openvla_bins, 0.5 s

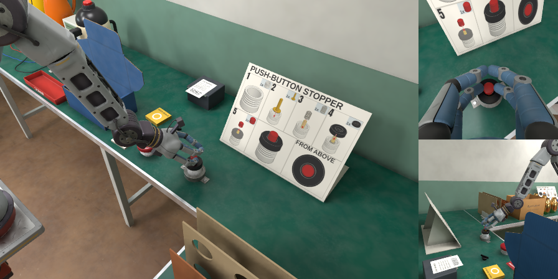R -43 39 985, 71 28 65, 37 64 -67, 0, tips 18 -6 146, 18 7 146, -18 17 147, -18 -16 146. Base. Camera 811, 0 -72 -69

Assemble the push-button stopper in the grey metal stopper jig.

128 132 133 128 128 128 1 128 128 128 128 129 128 128 128 128 128 128 128 128 128 128
